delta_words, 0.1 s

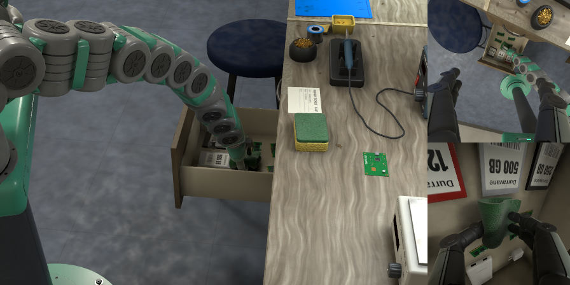R 73 1176 1397, 23 87 44, 3 -46 89, 32, tips 0 -25 145, 12 24 147, -12 24 146. L 40 575 1461, 0 100 0, 19 0 -98, 126, tips 0 75 145, 12 -74 147, -12 -74 147. Camera 1553, -1 62 78, 100 2 0

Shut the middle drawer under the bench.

R up 3 near 6 open 6t500497500i500503500m500503500 L right 0
